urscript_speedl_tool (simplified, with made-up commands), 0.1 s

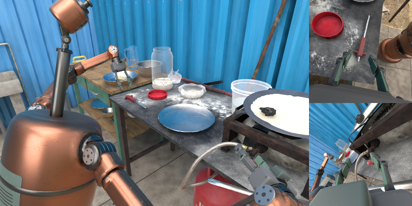R 308 474 539, 6 16 99, 83 54 -14, 75. L -223 513 1333, 32 85 -43, -81 0 -59, 63. Camera 1403, -2 44 90, 100 4 0

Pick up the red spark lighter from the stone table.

right: speedl(in_tool([-0.049, 0.076, -0.047, 0.02, 0.14, 0.03]), a=5)
right: rq_move(112)
left: speedl(in_tool([-0.002, 0.000, -0.001, 0.00, 0.00, 0.00]), a=5)
left: rq_move(139)
